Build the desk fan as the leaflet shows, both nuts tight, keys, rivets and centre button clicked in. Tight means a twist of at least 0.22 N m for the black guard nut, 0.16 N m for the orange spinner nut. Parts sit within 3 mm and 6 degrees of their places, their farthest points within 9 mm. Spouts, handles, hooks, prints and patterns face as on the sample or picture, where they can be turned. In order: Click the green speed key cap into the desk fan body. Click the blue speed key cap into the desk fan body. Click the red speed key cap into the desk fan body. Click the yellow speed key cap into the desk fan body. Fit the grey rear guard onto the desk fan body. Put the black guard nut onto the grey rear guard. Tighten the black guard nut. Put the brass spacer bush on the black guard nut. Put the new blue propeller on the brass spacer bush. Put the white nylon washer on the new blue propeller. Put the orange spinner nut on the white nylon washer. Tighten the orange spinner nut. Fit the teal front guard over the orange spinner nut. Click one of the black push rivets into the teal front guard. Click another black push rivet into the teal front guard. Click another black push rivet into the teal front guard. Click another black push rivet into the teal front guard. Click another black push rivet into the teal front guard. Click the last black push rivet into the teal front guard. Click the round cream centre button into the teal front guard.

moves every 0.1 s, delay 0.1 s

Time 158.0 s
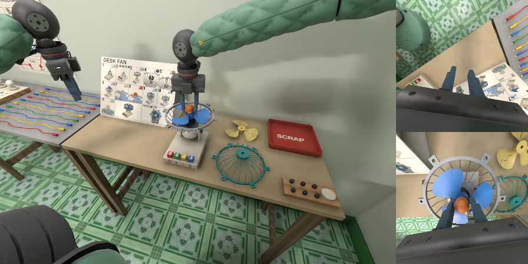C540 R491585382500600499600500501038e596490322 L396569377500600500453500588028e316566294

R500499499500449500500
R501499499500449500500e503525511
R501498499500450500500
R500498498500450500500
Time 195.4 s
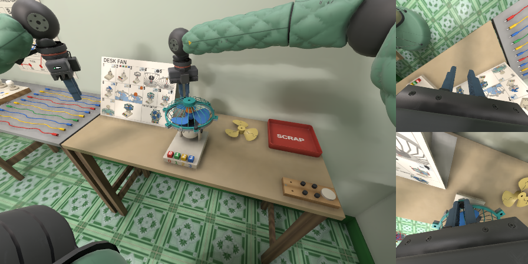C540 R485588408500600500597500524012e585508334 L396569377500600500453500588028e316566295

hold
hold
R501504498
R501500498500500500510
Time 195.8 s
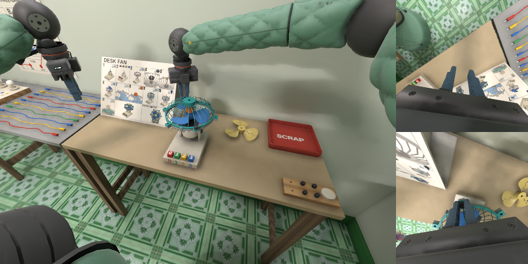C540 R485588408500600500597500524012e585508334 L396569377500600500453500588028e316566295

R501499498500500500509
hold
hold
R500495498
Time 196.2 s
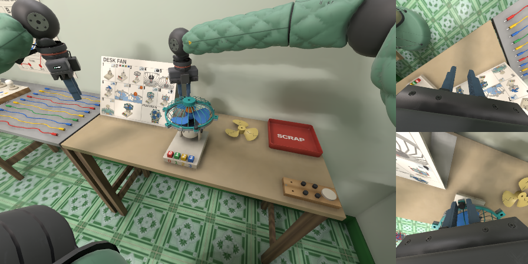C541 R485588408500600499597500524021e585508333 L396569376500600500453500588028e316565294

R500488498
R501479498
R504471496500501500500
R510467491500502500500e503485493
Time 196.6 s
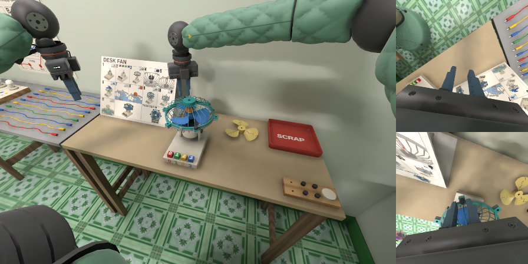C541 R485582407500600500597500524021e586506333 L396569376500600500453500588028e316566294

R521471480500505500500
R533479469500508500500
R541489463500510501500
R545496459500511500500
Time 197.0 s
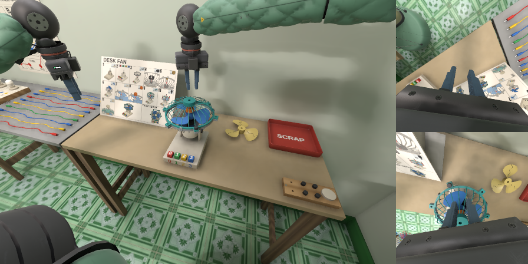C541 R494572400500600500599500517021e596496326 L396569376500600500453500588028e316566294

R547501457500512500500e543489475
R545505458499511500500e541492475
R545508458499511500500e540496474
R546510458499511500500e540498473
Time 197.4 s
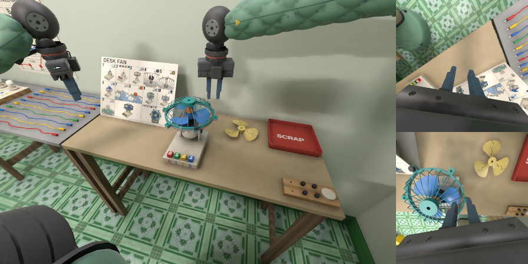C540 R515573380500600500600500498021e617490313 L395569377500600500453500588028e316566294

R546512459499511500500e539500472
R545513459500511500500e538501471
R545515459500511499500e536503470
R545516459499511500500e536504468
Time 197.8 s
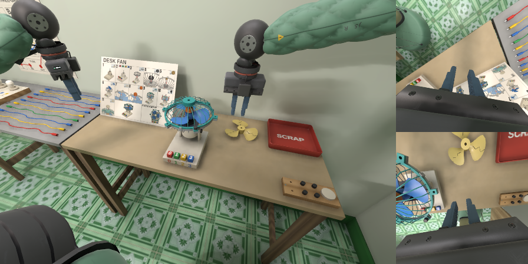C540 R535578362500600501598500481021e636488298 L395569377500600500453500588028e315566294

R544518460499511500500
R545519459500511500500
R543520461500511500500
R543521461499511500500e531512465
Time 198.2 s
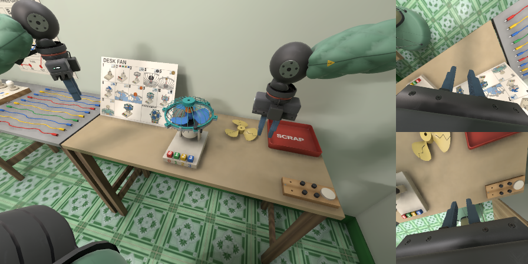C540 R554587344499600501593501464021e653490281 L395569377500600500453500588028e315566295

R541523462499510499500e529512465
R542526462500510499500e530517463
R540528464500510500500e529522463
R537529466500509500500e526526466
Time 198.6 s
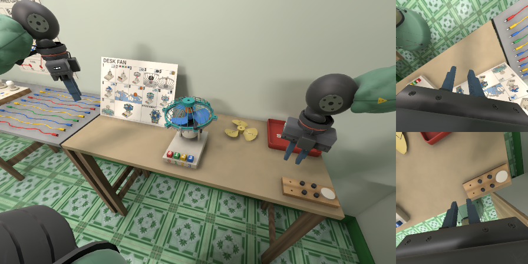C540 R572598328500600500586501450021e667497263 L395569377500600500453500588028e315566295

R530530472499507499500e526538475
R520527481500505499500e520537486
R511522490500503500500
R505513495
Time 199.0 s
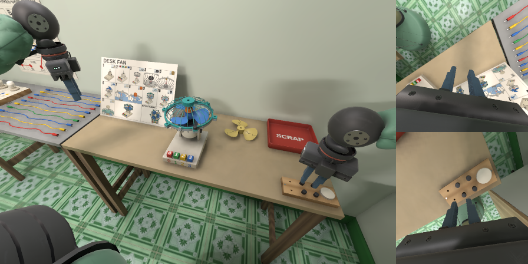C540 R583611318500600500581500441021e679511249 L395569378500600500453500588028e315566295

R501506498
hold
hold
hold
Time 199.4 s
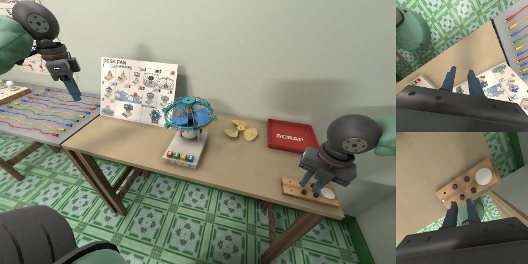C540 R584614317500600500581500441021e680514249 L395569377500600500453500588028e315566295

hold
hold
hold
R501503498
R501507498
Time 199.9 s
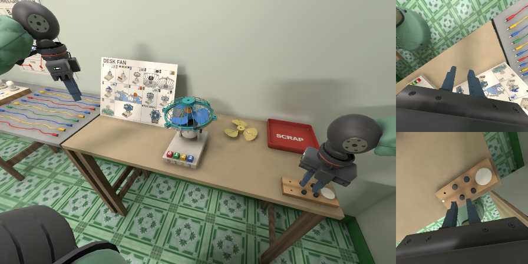C540 R584614318500600500581500441021e680514249 L395569377500600500453500588028e315566295

R501511498e502515506
R501513498e504522506
R501512498e503520506
R500510499
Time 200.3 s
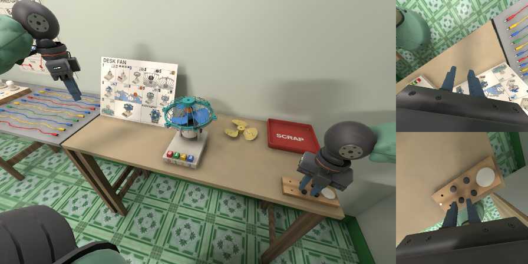C540 R584619317500600500581500441021e681519250 L395569377500600500453500588028e315566295

R500507499
R500504499
hold
hold
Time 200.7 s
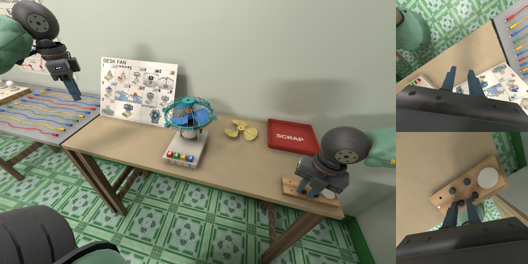C540 R584623317500600500581500441021e682523251 L395569377500600500453500588028e315566295

R501499499500500500479
hold
hold
hold
hold
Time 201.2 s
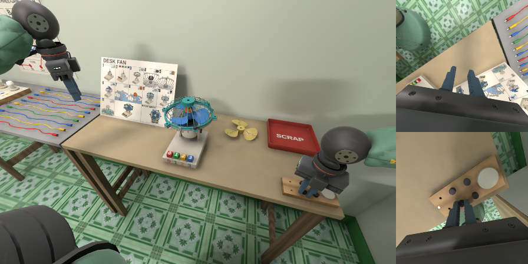C540 R584623317500600500581500441012e682523251 L395569377500600500453500588028e315566295

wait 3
R500489498
R499479499
R494472501
R487470504500501500500e491481511
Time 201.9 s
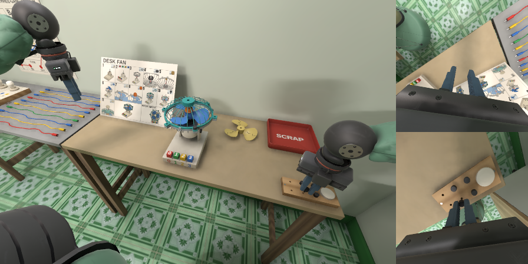C540 R584617317500600500581500441012e682521249 L395569377500600500453500588028e315566295

R473468511500502500500e482475528
R460466516500502500500e474472542
R453467519500502500500e469472548
R452469519e466474547
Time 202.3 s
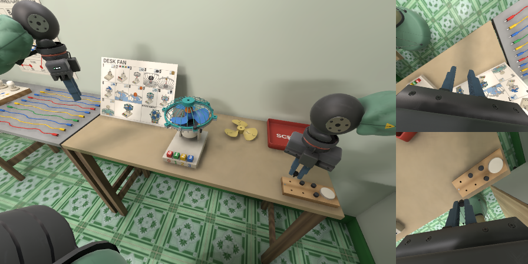C540 R570602323501600500579499439012e674510260 L394569378500600500453500588028e315566295

R450471519500502501500e463476546
R450471519500503501500e461478544
R449472520e458479544
R449474520501502500500e457481542
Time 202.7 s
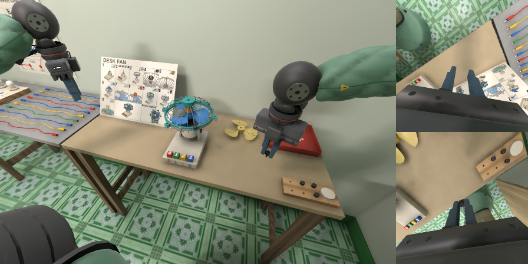C540 R548590332500600499577499436012e659498279 L395569377500600500453500588028e315566295

R447475521501502500500e454483540
R446475521500502501500e452485537
R447477521500503501500
R448479520
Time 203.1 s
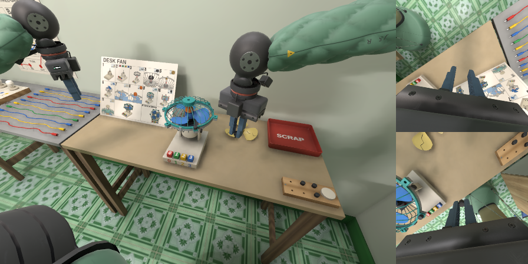C540 R524579342500600499575499434012e639489295 L395569377500600500453500588028e315566295

R447481520501502501500
R445482521501503501500
R446486522500503500500
R445490522500502500500
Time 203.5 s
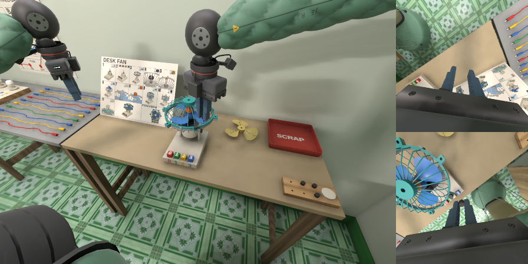C540 R500571352500600499572500431012e618484308 L395568377500600500453500588028e316566295

R447497521501502501500e445502527
R450504519501502501500
R461515515501502501500
R475523510
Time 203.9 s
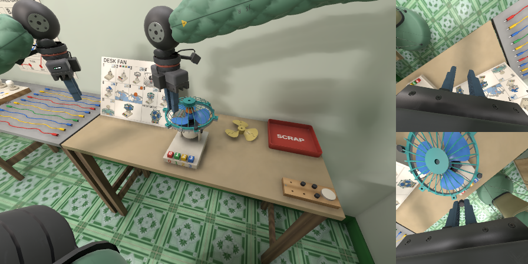C540 R477572361500600499570499429012e595484319 L396569377500600500453500588028e316566294

R489520504
R497514500
R501506498
hold
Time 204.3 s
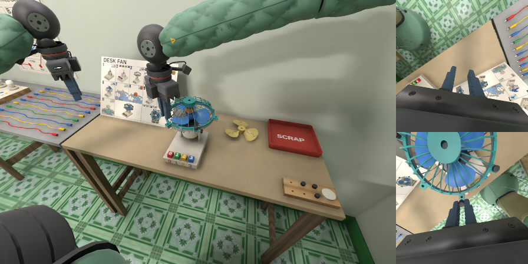C541 R472580363499600500570500428012e588488324 L396569377500600500453500588028e316565294

hold
hold
hold
hold
hold
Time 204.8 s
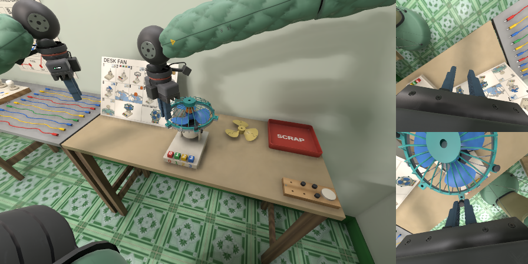C540 R472581364500600500570500428012e588489324 L396569377500600500453500588028e316566294

R500502499
R500506500
R500507499
R501507499
R501505499
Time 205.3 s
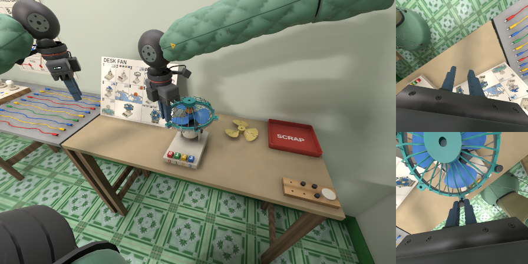C540 R472583364500600500570500428012e587490325 L396569377500600500453500588028e316566294

R501504499
R501503498
R500503498
R500501499
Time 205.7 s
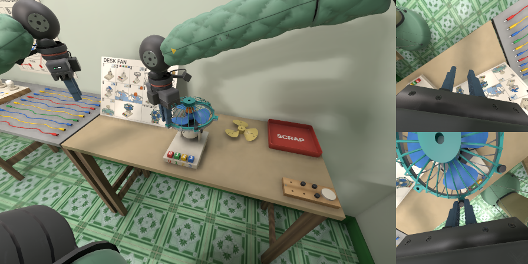C540 R472586364499600500570500428012e587491325 L396569377500600500453500588028e316566294

hold
hold
hold
R501503499
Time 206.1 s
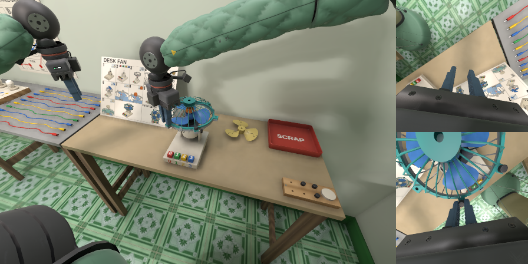C540 R472586364500600500570500428012e587491326 L396569377500600500453500588028e316566294

R501507499
R500508498
R501508499
R501509499
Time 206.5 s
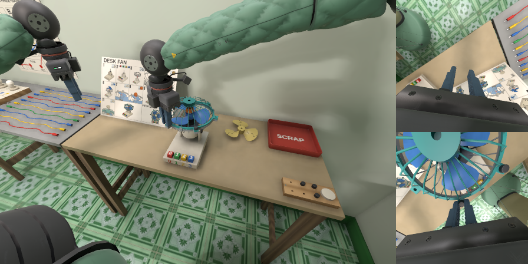C540 R472588364500600500570501428012e586492327 L396569377500600500453500588028e316566295

hold
hold
hold
R501504499
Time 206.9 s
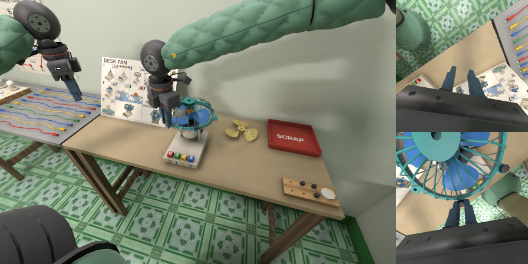C540 R472588364499600500570500428012e586492327 L396569377500600500453500588028e316566295

R501500499500501500510
R501499499500501500509
R500499499500500500500
hold
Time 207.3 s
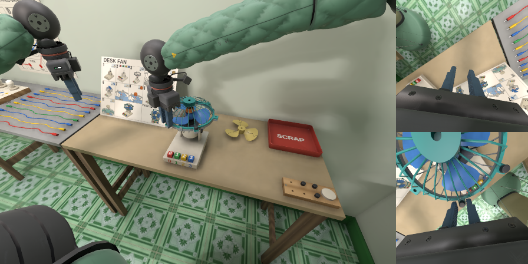C540 R472588364500600500569500428021e587492326 L396569377500600500453500588028e316566294

R501495498
R501487498
R502478498
R507470497500499500500
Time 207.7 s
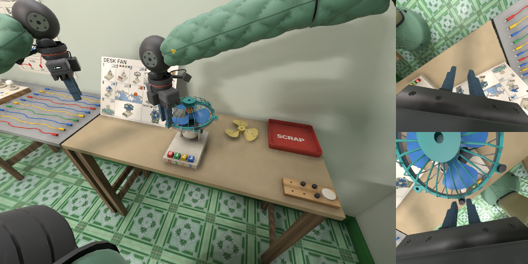C540 R472585364500600500569500428021e587491326 L396569377500600500453500588028e316566294

R515467494500497500500
R531475489500495500500
R547487484500492500500
R559498481500490500500
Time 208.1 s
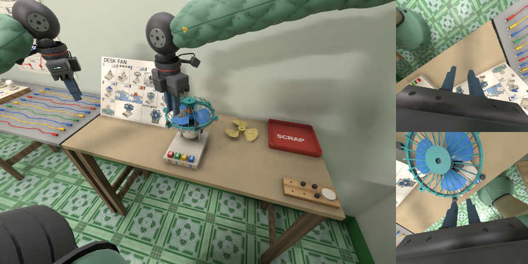C540 R482573361500600500574500432021e595486320 L396569377500600500453500588028e316566295

R562506480500490500500
R562512479500490499500
R561515479500489499500e551515477
R560517479500489500500e552517474
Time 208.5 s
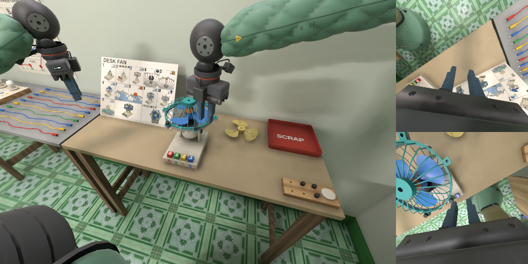C540 R508577352500600500583500445021e620489310 L395569377500600500453500588028e315566295

R561519479499490500500e551520473
R560520480499490499500
R559521481500490499500
R559523481500490500500
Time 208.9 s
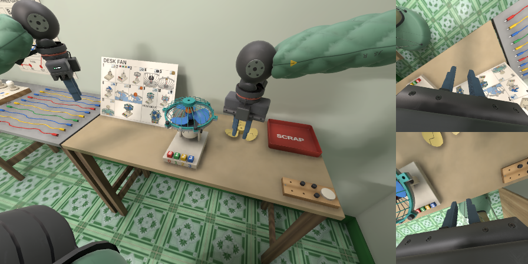C540 R535586344500600500591500459021e644496296 L395569377500600500453500588028e315566295

R559524480500490500500e543525462
R558524480500490499500e539524461
R556525481500490499500e538526459
R556527481500491499500e536528457
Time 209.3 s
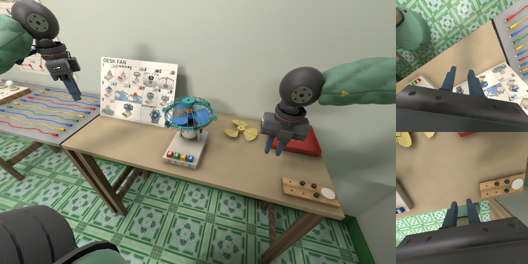C540 R560597335500600500596500473021e664507278 L395569377500600500453500588028e315566295

R555528482500491500500e532529456
R547525485500492500500e524525463
R538523487500493499500e517519471
R524517491500496499500e510514483
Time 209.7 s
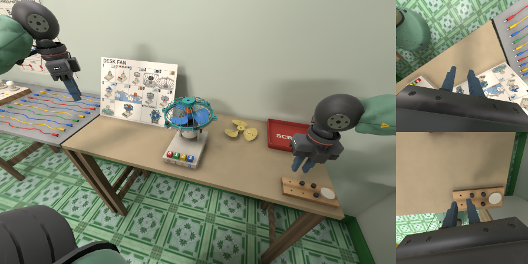C540 R582609329499600500599501486021e678519258 L395569377500600500453500588028e315566295

R512511495500498500500
R506505498
R502501499
hold
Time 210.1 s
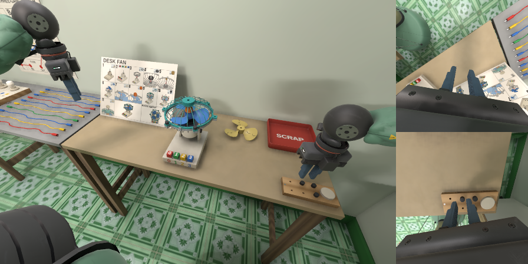C540 R587614327500600500599500489021e682524251 L394569377500600500453500588028e315566295

hold
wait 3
R501503499
R501508498
R500511498
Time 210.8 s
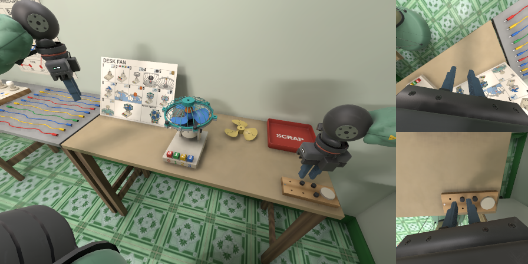C540 R587614327500600500599500489021e682524251 L395569377500600500453500588028e315566295

R500512498
R500512498
R500510498
R501507499
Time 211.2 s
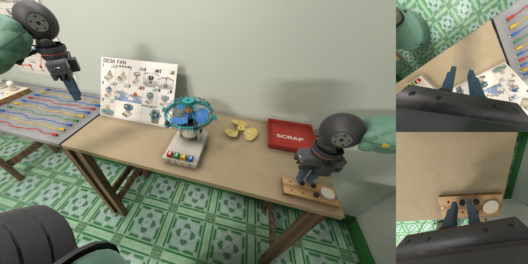C540 R587620326500600499599500489021e682527253 L395569377500600500453500588028e315566295

R501504499
hold
hold
R500499499500500500479
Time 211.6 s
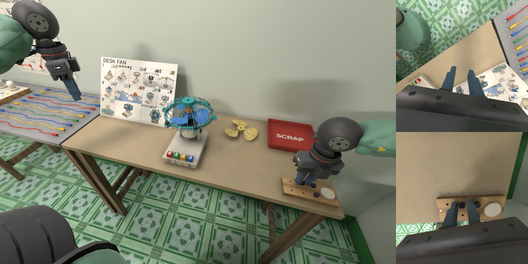C540 R587622326500600500599500489021e682528253 L395569377500600500453500588028e315566295

hold
hold
hold
hold
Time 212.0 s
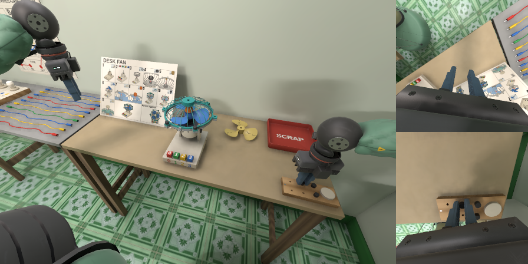C540 R587622327500600500599500489012e682528254 L395569377500600500453500588028e315566295

hold
R501490499e497492502
R500478499
R498464501
R494454505500502500500
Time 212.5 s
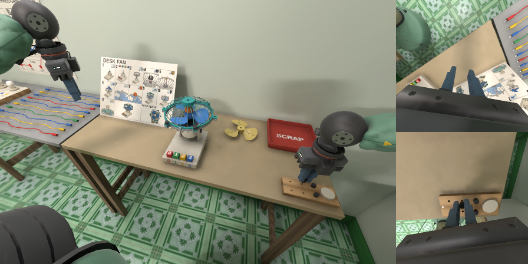C540 R587616327500600500599500489012e682525252 L395569377500600500453500588028e315566295

R486449513500504500500e487473514
R477452521500506500500e481470527
R470458528500508500500e476472537
R465464533500509500500e471474543
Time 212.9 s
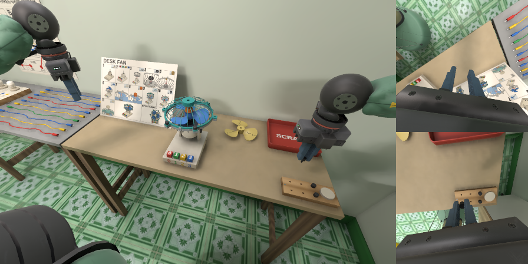C540 R579595334500600500598500482012e677514257 L394569377500600500453500588028e315566295

R464470535500509500500e468478545
R462474535501510500500e466481545
R460477537501510500500e463482546
R459481538500510501500e460485546
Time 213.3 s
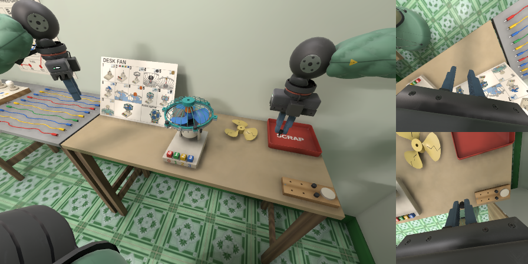C540 R562583350501600499595499468012e664503275 L395569377500600500453500588028e315566295

R458483539500511501500
R458486539501511500500
R458489539501511500500
R458491539501511500500
